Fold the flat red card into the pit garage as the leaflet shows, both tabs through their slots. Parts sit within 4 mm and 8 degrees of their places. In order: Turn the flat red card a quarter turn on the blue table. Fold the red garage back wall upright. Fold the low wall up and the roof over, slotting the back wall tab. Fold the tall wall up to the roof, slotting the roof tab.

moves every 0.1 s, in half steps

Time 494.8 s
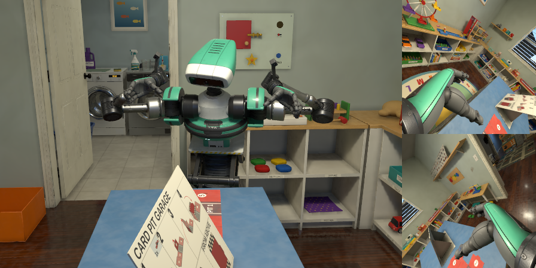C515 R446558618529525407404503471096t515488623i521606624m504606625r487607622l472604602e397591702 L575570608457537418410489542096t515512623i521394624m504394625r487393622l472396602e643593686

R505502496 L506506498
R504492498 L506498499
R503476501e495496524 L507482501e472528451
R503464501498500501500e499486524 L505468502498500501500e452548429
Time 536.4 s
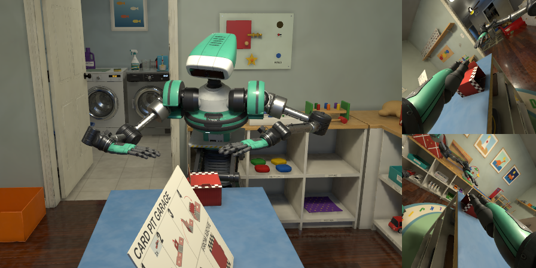C515 R438633613544589492588455485030t555604574i527644596m505653602r482645598l460623585e417622692 L537628612456587480580548536029t555396575i527357597m504347602r482355597l461379588e639608686

hold
hold
hold
hold
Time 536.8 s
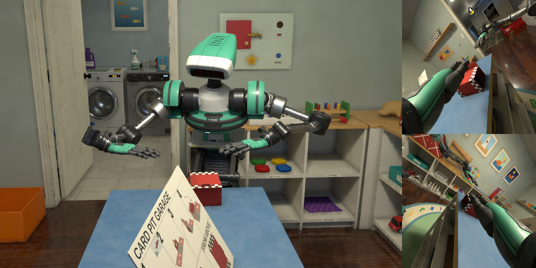C515 R438633613544589492588455485030t555604574i527644596m505653602r482645598l460623585e417622692 L537628612456588480580548536029t555396575i527357597m504347602r482355597l461379588e639607686

hold
hold
hold
hold
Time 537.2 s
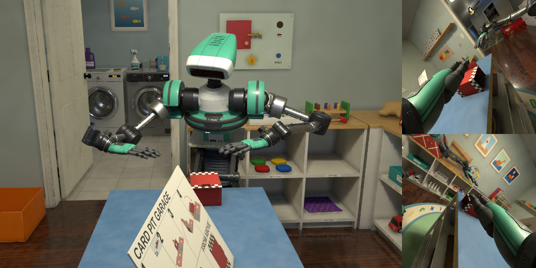C515 R438633613544589492588455485030t555604574i527644596m505653602r482645598l460623585e417622692 L537628612456588480580548536029t555396575i527357597m504347602r482355597l461379588e639607686

done
